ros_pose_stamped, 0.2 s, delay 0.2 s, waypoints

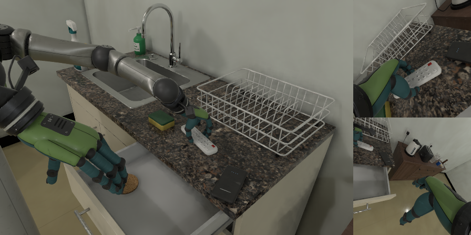R 536 -310 409, 0 0 -100, 100 9 0, 96, tips 15 -12 123, 21 106 124, 4 106 125, -13 107 122, -28 104 102. L 730 106 197, 1 0 -100, -83 -55 -1, 41, tips 16 -21 124, 23 -77 125, 7 -77 124, -10 -43 56, -22 -42 51. Camera 715 -627 738, -7 84 -53, 100 8 0
right_pose: {position: {x: 0.5361, y: -0.3100, z: 0.4091}, orientation: {x: -0.675, y: -0.738, z: 0.000, w: 0.001}}
right_gripper: {position: 0.0960}
right_thumb: {thumb_x: 0.0149, thumb_y: -0.0120, thumb_z: 0.1231}
right_index: {index_x: 0.0211, index_y: 0.1056, index_z: 0.1242}
right_middle: {middle_x: 0.0039, middle_y: 0.1063, middle_z: 0.1253}
right_ring: {ring_x: -0.0125, ring_y: 0.1067, ring_z: 0.1216}
right_little: {little_x: -0.0281, little_y: 0.1043, little_z: 0.1022}
left_pose: {position: {x: 0.7296, y: 0.1064, z: 0.1973}, orientation: {x: -0.882, y: 0.472, z: -0.006, w: 0.001}}
left_gripper: {position: 0.0409}
left_thumb: {thumb_x: 0.0156, thumb_y: -0.0213, thumb_z: 0.1239}
left_index: {index_x: 0.0233, index_y: -0.0771, index_z: 0.1253}
left_middle: {middle_x: 0.0066, middle_y: -0.0772, middle_z: 0.1244}
left_ring: {ring_x: -0.0100, ring_y: -0.0433, ring_z: 0.0558}
left_little: {little_x: -0.0220, little_y: -0.0421, little_z: 0.0508}

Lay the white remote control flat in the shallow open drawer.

right_pose: {position: {x: 0.5360, y: -0.3095, z: 0.4089}, orientation: {x: -0.675, y: -0.737, z: 0.000, w: 0.000}}
left_pose: {position: {x: 0.6727, y: 0.0604, z: 0.1984}, orientation: {x: -0.756, y: 0.655, z: -0.005, w: 0.001}}
left_gripper: {position: 0.0263}
left_thumb: {thumb_x: 0.0168, thumb_y: -0.0393, thumb_z: 0.1196}
left_index: {index_x: 0.0230, index_y: -0.0679, index_z: 0.1233}
left_middle: {middle_x: 0.0062, middle_y: -0.0680, middle_z: 0.1223}
left_ring: {ring_x: -0.0103, ring_y: -0.0427, ring_z: 0.0560}
left_little: {little_x: -0.0215, little_y: -0.0417, little_z: 0.0511}
